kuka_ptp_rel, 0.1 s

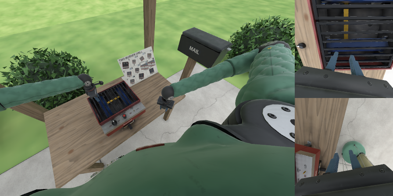R joints 78 66 -120 139 53 -68 127, 419 -279 206, 0 0 -100, -71 -70 0, 32. L joints 79 45 -106 106 75 -69 -24, 709 191 209, -1 0 -100, -100 -2 1, 36. Torso joints 945. Base. Head -21 56. Camera 130 -28 892, 52 -21 -83, -36 -93 0

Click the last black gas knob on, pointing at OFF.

R: PTP_REL {A1 0.03, A2 0.03, A3 0.01, A4 0.05, A5 0.02, A6 -0.03, A7 0.00}
L: PTP_REL {A1 -0.16, A2 -0.68, A3 0.82, A4 -2.93, A5 0.61, A6 -0.24, A7 4.53}
